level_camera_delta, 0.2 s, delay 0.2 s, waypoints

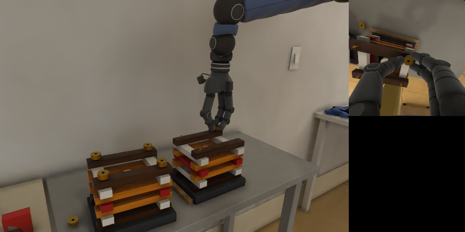R 145 278 781, -1 100 0, 74 0 67, 12, tips 0 -17 176, 15 18 177, -15 17 177. Base. Camera 456, 1 31 95, 100 -2 0

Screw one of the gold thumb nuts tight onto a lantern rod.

R500502502498590500488t500508497i500495498m500494498 B500500500
